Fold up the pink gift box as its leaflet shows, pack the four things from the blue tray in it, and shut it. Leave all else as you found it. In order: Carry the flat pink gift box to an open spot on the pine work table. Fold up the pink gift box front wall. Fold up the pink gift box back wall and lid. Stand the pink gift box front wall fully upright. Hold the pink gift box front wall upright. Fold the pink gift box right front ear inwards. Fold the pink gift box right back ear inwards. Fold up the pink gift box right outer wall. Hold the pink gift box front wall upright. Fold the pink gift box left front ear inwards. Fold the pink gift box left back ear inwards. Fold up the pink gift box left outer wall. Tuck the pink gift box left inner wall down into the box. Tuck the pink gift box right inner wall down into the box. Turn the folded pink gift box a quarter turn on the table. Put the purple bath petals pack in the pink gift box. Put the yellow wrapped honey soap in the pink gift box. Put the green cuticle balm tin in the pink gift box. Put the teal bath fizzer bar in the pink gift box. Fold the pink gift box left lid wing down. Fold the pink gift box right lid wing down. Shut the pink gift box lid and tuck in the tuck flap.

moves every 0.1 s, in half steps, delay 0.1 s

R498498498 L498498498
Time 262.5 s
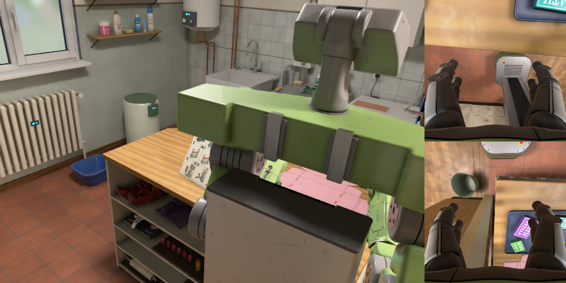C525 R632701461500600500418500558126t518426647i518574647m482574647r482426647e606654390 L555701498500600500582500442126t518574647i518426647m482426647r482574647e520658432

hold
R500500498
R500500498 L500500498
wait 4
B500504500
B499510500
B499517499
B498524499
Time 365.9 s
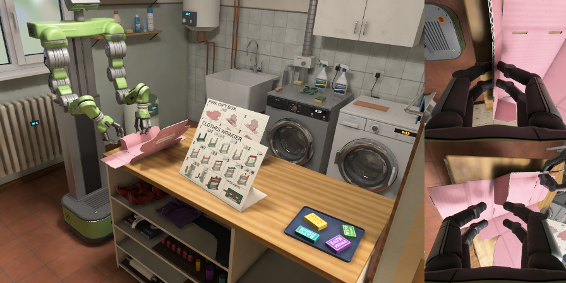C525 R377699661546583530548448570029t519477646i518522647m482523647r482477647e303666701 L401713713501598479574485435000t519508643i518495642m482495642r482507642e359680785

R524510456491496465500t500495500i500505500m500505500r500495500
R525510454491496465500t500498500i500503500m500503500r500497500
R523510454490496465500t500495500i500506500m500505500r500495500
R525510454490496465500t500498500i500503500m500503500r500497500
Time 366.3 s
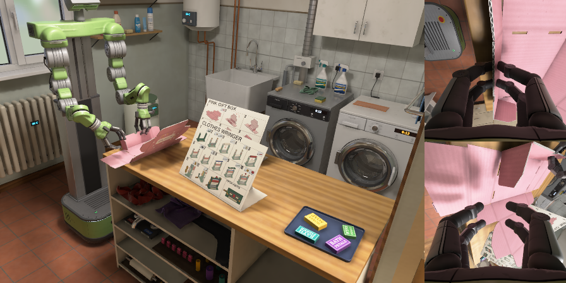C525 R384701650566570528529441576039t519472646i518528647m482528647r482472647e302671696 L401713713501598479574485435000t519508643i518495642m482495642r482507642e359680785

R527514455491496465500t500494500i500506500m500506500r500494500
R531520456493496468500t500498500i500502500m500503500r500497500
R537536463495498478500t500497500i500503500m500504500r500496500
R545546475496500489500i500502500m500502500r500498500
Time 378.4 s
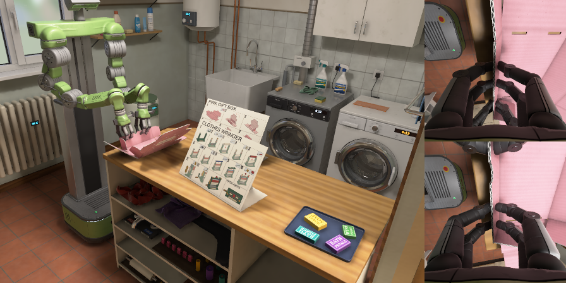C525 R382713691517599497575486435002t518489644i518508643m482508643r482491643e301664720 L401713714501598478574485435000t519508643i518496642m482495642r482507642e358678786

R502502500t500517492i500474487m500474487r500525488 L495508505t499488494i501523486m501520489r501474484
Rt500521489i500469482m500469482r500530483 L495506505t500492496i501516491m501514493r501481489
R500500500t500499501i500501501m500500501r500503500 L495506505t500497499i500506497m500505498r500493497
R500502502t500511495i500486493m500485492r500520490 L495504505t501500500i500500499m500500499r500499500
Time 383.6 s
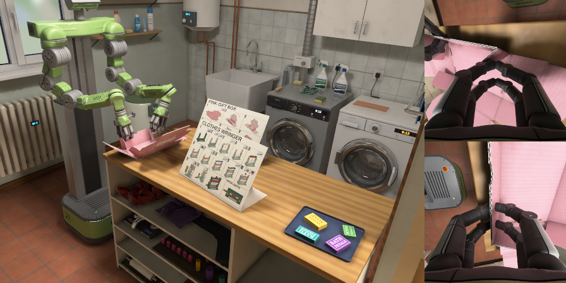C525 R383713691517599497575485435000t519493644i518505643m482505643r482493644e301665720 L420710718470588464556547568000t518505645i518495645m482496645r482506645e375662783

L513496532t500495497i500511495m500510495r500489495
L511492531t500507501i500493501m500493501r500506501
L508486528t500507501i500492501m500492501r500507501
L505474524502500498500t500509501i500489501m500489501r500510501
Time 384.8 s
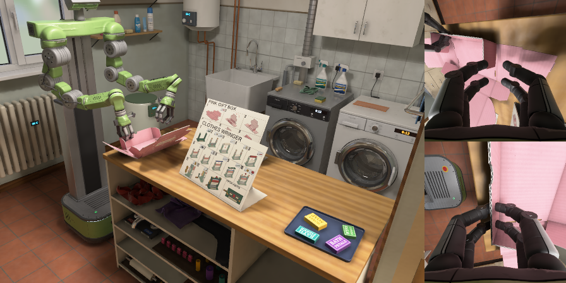C525 R382713691517599497575485435000t519493644i518505643m482505643r482493644e301665720 L432698727476585453561551561028t518522647i518478647m482478647r482521647e379660788

L552510479470506489500t500502500i500498500m500498500r500503500
L552510479470504489500t500505500i500494500m500494500r500506500
L550510480470504489500t500502500i500498500m500498500r500502500
L552510481470504489500t500506500i500494500m500494500r500506500
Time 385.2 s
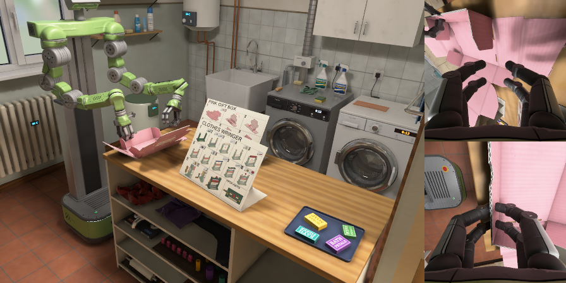C525 R383713691517599497575485435000t519493644i518505643m482505643r482493644e301665720 L443700722479575437567558546037t518526647i518474647m482474647r482527647e386662788

L552512479470504489500t500502500i500498500m500498500r500502500
L552514477470504489500t500506500i500493500m500493500r500506500
L551520473471504491500
L542536469481502494500
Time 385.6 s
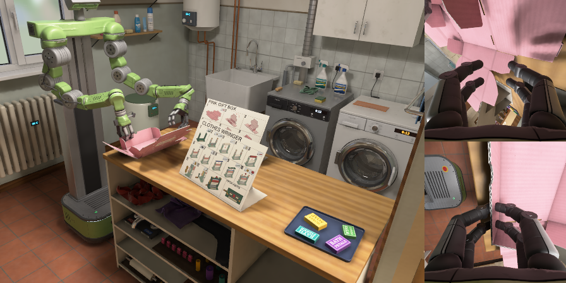C525 R383713691517599497575485435000t519493644i518505643m482505643r482493644e301665720 L454702717480561423573562530047t518532647i518469647m482469647r482531647e394662788

L529550463491500496500
L508548457
L492534453
L480522452
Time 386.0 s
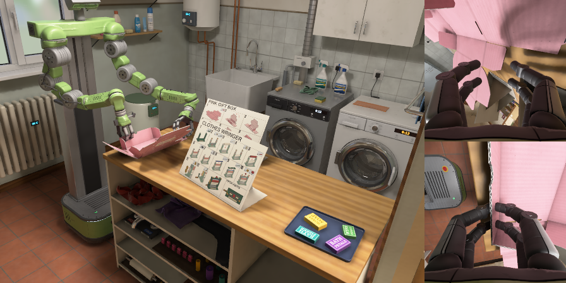C525 R383713691517599497575485435000t519493644i518505643m482505643r482493644e301665720 L459711709480556419574562525052t518534647i518466647m482466647r482534647e400661783

L474508461500498498500
L467486484503494495500
L459470509508490492500
L447460515515486487500
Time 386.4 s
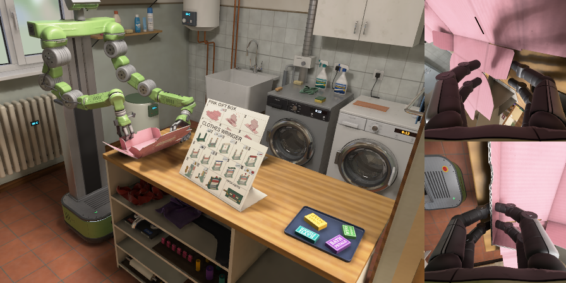C525 R383713691517599497575485435000t519493644i518505643m482505643r482493644e301665720 L455712703483557420575561527053t518534647i518466647m482466647r482534647e395664782

L443460508520484484500
L440462493522484484500
L439470478520484486500
L442478466515486487500
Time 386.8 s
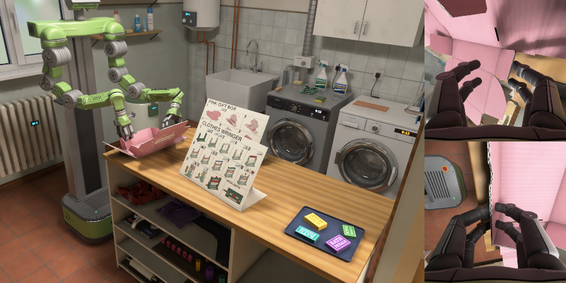C525 R382713692517599497575485435000t519493644i518505643m482505643r482493644e301665720 L445705704498568427577548543053t518535647i518466647m482466647r482534647e378669786

Rm500467477r500539468 L448488459510490490500
L455498453510492492500t500498499
L463508446510494494500
L472516444508494494500
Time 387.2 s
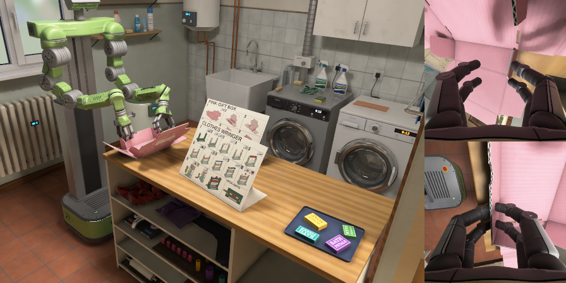C525 R383713691517599497575485435000t519493644i518505643m482505643r482493644e301665720 L433702695511575435576536555053t518534646i518466647m482466647r482534647e368671783

L480518450506494493500
L492508482502498498500t500501501
L505494515498502502500
L512486536495504505500
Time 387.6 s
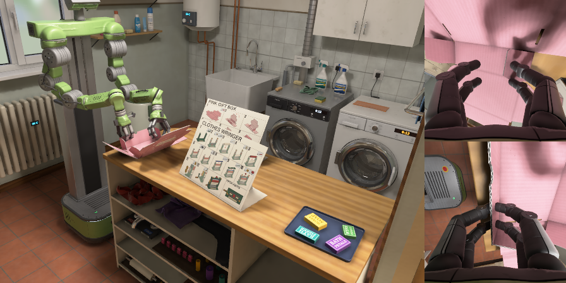C525 R383713691517599497575485435000t519493644i518505643m482505643r482493644e301665720 L431705687515577438575532558052t518534646i518466647m482466647r482535647e368670780

L513486540495504505500
L514488536495506505500
L513492532495506503500
L516494528495504503500
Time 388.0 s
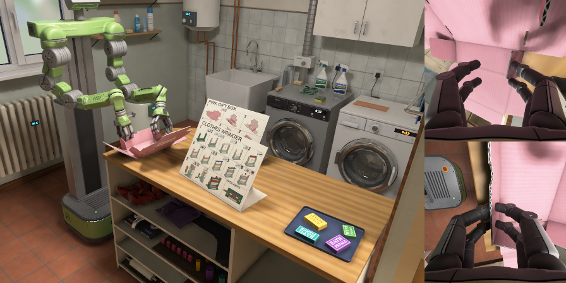C525 R383713691517599497575485435000t519493644i518505643m482505643r482493644e301665720 L434702695510575435576537554053t518535647i518466647m482466647r482534647e369671784

L519498525495504503500
L519498525495504505500
L518494529495504505500
L512474546497504505500
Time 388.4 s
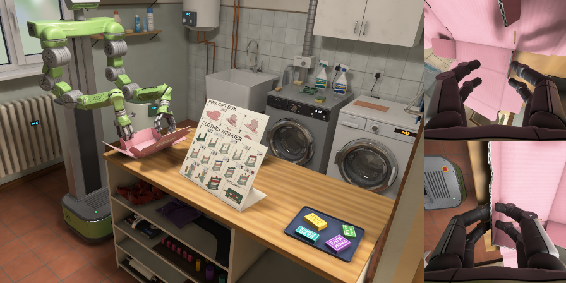C525 R383713691517599497575485435000t519493644i518505643m482505643r482493644e301665720 L437702701506573432576541550053t518535647i518466647m482466647r482534647e371670786

L508458565500504508500
L510466592511502523500
L515488616522502538500
L518504629530502548500
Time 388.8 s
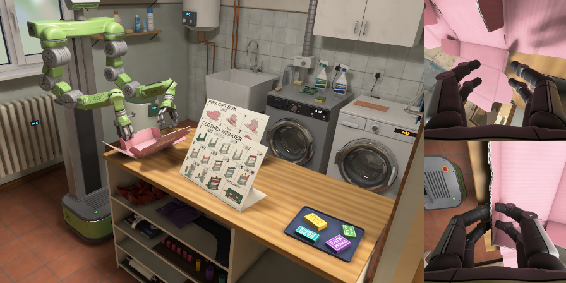C525 R382713691517599497575485435000t519493644i518505643m482505643r482493644e301665720 L439696716496575434572548551053t518534647i518466647m482466647r482534647e375665790

L518516629536504551500
L518530619533502544500
L514544602527502535500
L507556569516502522500
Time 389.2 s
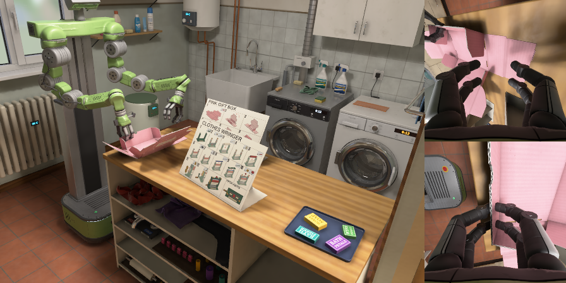C525 R383713691517599497575485435000t519493644i518505643m482505643r482493644e301665720 L442699739472582449557556559053t518534647i518466647m482466647r482534647e386657792

L504556538
L501538515504500501500
hold
hold
